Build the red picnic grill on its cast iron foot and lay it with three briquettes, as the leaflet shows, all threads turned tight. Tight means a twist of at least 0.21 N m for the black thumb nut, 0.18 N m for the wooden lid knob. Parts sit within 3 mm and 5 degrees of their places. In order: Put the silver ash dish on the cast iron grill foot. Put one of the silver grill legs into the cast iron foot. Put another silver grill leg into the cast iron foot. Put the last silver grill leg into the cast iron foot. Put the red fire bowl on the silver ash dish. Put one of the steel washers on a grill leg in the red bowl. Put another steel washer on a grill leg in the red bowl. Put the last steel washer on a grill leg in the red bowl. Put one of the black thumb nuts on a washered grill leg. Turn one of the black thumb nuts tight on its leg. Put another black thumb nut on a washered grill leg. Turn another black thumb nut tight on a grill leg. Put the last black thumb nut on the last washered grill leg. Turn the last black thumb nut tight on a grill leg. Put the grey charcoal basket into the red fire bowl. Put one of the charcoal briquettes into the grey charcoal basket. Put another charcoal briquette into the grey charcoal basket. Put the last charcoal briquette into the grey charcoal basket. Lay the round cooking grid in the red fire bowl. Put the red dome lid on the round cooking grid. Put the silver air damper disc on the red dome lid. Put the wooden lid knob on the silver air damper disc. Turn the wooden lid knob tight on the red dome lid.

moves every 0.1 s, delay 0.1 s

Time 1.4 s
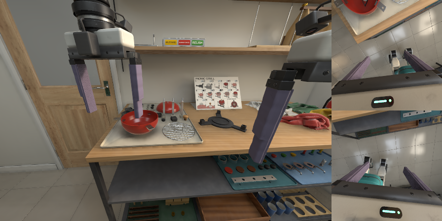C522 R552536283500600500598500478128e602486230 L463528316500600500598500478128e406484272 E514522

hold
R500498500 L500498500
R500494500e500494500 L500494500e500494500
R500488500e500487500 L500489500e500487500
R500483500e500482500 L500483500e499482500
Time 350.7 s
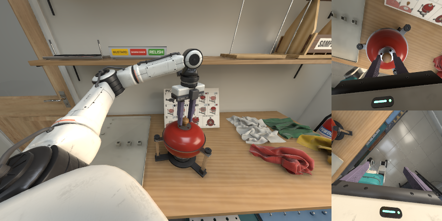C530 R574534241500600500565500424128e584484168 L518575356500600500576500565044e447528346 E550530

L500500500500449500500
L500500500500460500500
L500500500500473499500
L500500500500486499500e498496499
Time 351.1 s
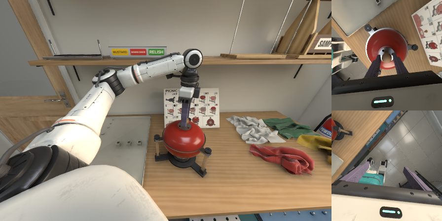C530 R574535241500600500565500424128e584484168 L518575356500600500525500597044e446528346 E550530

L500500500500496500500
hold
hold
L501500500500500500485
hold
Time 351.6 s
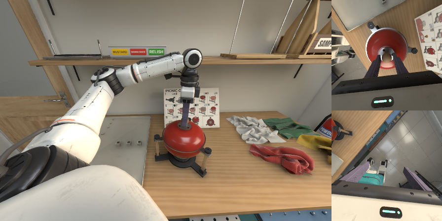C530 R574534241500600500565500424128e584484168 L518575356500600500521500598044e446527346 E550530

hold
L500500500500502500500
L500501500500510500500
L500502500500520500500
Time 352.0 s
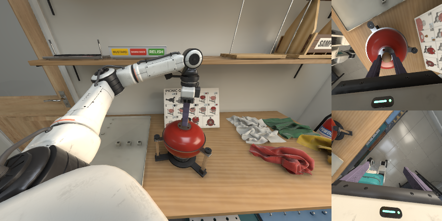C530 R574534241500600500565500424128e584484168 L518575355500600500525500597035e446527346 E550530

L500502500500535500500
L500502500500548500492
L500502500500553500500
L500502501500554500500e499500500
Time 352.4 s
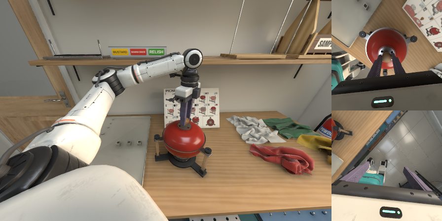C530 R574534241500600500565500424128e584484168 L518575355500600500574500567034e447529347 E550530

L500502501500555500500
L500502501500554500500
L500502501500554500500
L501502501500554500500
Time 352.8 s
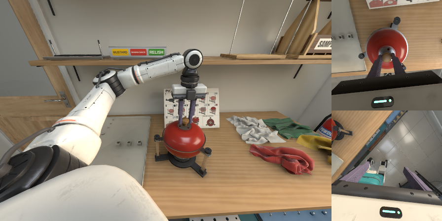C530 R574535241500600500565500424128e584484168 L518576356500600500600500491034e447529347 E550530

L501502501500554500500e499500500
L501502501500554499500
L501502500500554499500
L501502500500554500500
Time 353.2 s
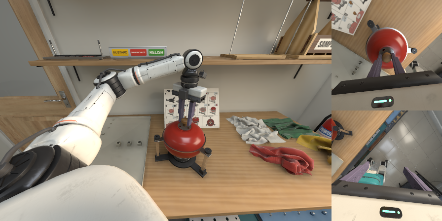C530 R574535241500600500565500424128e584484168 L518576356500600500560500420034e447530347 E550530

L501502500500554500500
L501502500500554500500e500501500
L501502500500554500500
L501502500500554500500
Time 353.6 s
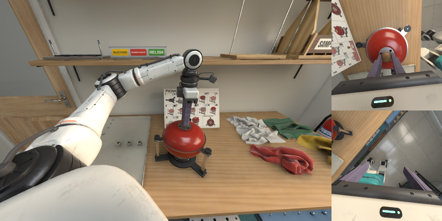C530 R574535241500600500565500424128e584484168 L518576356500600500482500402034e447531347 E550530

L501502499500554500500e499501500
L500502499500554500500
L500502499500554500500
L500501500500554500500
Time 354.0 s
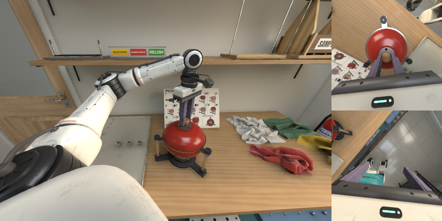C530 R574535241500600500565500424128e584484168 L518576356500600500410500456034e447532347 E550530

L500501499500554500500e500500500
L500501499500554500500
L500501499500554500500
L499501500500553500500
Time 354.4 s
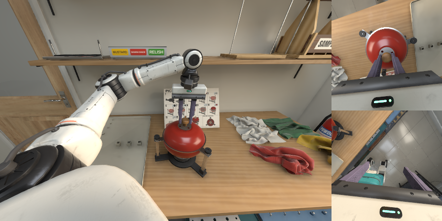C530 R574535241500600500565500424128e584484168 L519576356500600500404500527034e448532347 E550530

L499501500500553500500e500500500
L499501500500552501510
L499501500500541501500
L500501500500525500500
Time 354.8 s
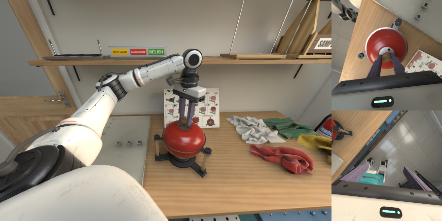C530 R574534241500600500565500424128e584484168 L518576356500600500451500587036e448533347 E550530

L500500500500504500500
L500499500500484500500
L500499500500465500500
L500500500500452500500e500497500
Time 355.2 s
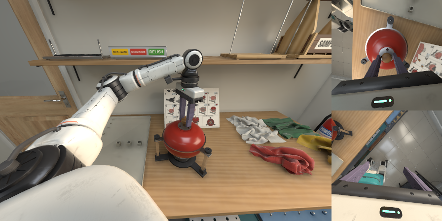C530 R574534241500600500565500424128e584484168 L518576355500600500447500585044e448533347 E550530

L500500501500447500500
L500500500500446500500
L500500500500446500500e498496499
L500500500500447500500
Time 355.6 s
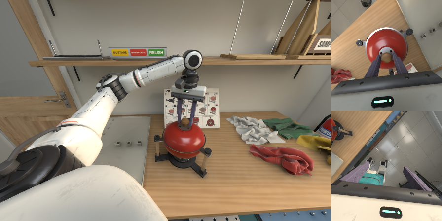C530 R574535241500600500565500424128e584485168 L518576355500600500402500520044e447532347 E550530

L500499500500447500500
L500500500500446500500
L500500500500446500500
L500500500500446500500e498495499
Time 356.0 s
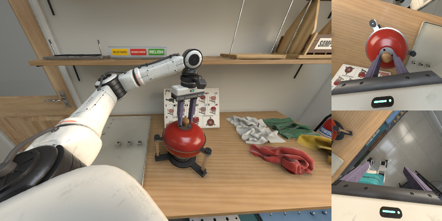C530 R574534241500600500565500424128e584484168 L518576356500600500419500441044e447532347 E550530

L500500500500446500500
L500500500500447500500
L500500500500447500500
L500500500500446500500
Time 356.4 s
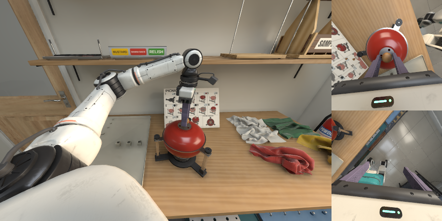C530 R574534241500600500565500424128e584484168 L518576356500600500488500401044e447530347 E550530

L500500500500446500500e501498500
L500500500500447500500
L500500500500447500500e498495499
L500500500499446500500
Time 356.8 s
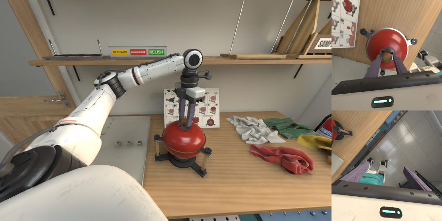C530 R574534241500600500565500424128e584484168 L518576356500600501565501424044e447529347 E550530

L500500500499446500500
L500500500500446500500
L500500500500446500500
L500500500500447500500e498495499
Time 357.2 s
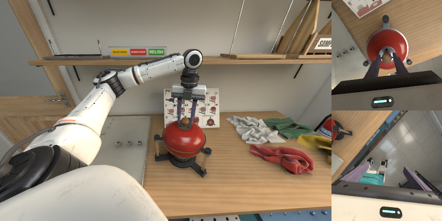C530 R574534241500600500565500424128e584484168 L518576356500600500600500498044e447529347 E550530

L500500500500447500500
L500500500500446500500
L500500500500446500500
L500500500500449500500
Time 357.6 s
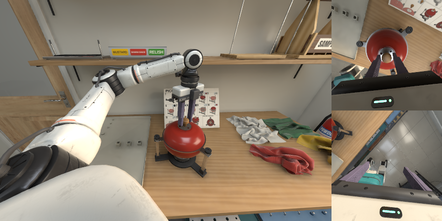C530 R574535241500600500565500424128e584484168 L518576356500600500569500572044e447528346 E550530

L500500500500460500500
L500500500500473500500
L500500500500486500500
hold
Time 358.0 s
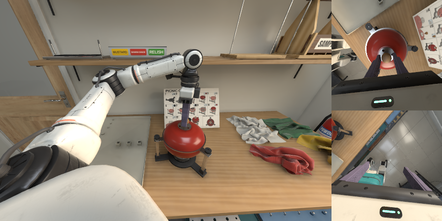C530 R574535241500600500565500424128e584484168 L518576356500600500522501598044e447528346 E550530

hold
L500500500500500500485
hold
hold
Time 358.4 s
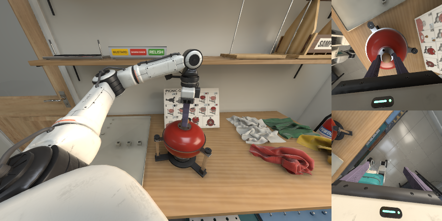C530 R574535241500600500565500424128e584484168 L518576356500600499521501598035e447528346 E550530

hold
L500500500500502500500
L500501500500510500492e498496499
L500502500500521500500
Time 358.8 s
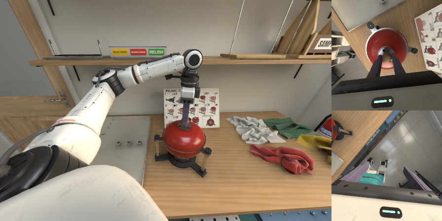C530 R574535241500600500565500424128e584484168 L518576356500600500528501596035e446527346 E550530

L500502500500535500500
L500502500500547500500
L500502500500553500500
L500502500500554500500
